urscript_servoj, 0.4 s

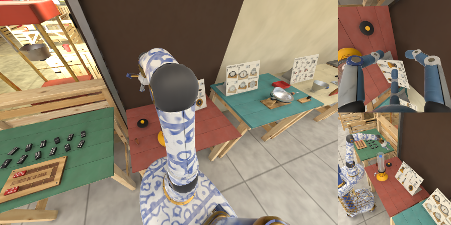R joints 3 9 -15 101 5 35 39, 585 -147 457, 55 -15 -82, 40 -82 42, 55, tips 0 -35 147, 31 18 146, -30 18 146. Torso joints 571. Base. Camera 3 104 873, 54 -40 -74, -60 -80 0
servoj([0.0480, 0.1517, -0.2570, 1.7699, 0.0916, 0.6189, 0.6736])
rq_move(157)
set_thumb([0.000, -0.035, 0.147])
set_index([0.031, 0.018, 0.146])
set_middle([-0.030, 0.018, 0.146])
set_torso([0.571])
set_base([0.000, 0.000, 0.0000])

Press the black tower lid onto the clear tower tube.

servoj([0.0504, 0.1532, -0.2571, 1.7689, 0.0951, 0.6192, 0.6696])
set_thumb([0.000, -0.035, 0.146])
set_index([0.030, 0.017, 0.147])
set_middle([-0.030, 0.017, 0.147])
set_base([-0.002, 0.053, 0.0000])
